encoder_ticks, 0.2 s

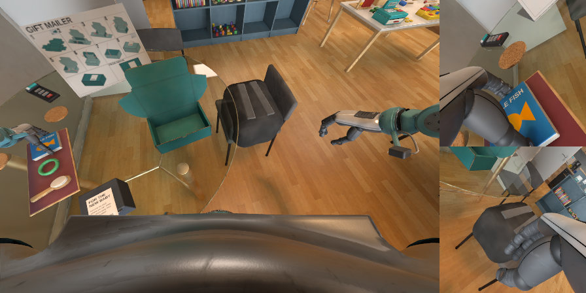R joints -12 65 19 123 77 -64 -13, 400 -364 150, 0 0 -100, 82 57 0, 24, tips 15 27 124, 21 66 125, 4 66 125. L joints 26 55 5 47 48 -45 2, 451 727 27, 1 1 -100, -78 -62 -2, 96, tips 15 9 124, 21 -102 125, 4 -102 126. Torso joints 278. Base. Head 0 62. Camera 144 0 563, 47 0 -88, 0 -100 0
1916,2791,2265,3450,2924,1321,1896,24,15,27,124,21,66,125,4,66,125,2340,2673,2103,2578,2596,1533,2070,96,15,9,124,21,-102,125,4,-102,126,278,0,0,2048,2048,2752

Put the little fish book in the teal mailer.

1917,2792,2265,3450,2924,1321,1897,24,15,28,124,21,67,125,4,66,125,2343,2673,2101,2575,2596,1530,2067,81,16,-20,128,21,-84,129,4,-92,126,277,0,0,2048,2048,2752
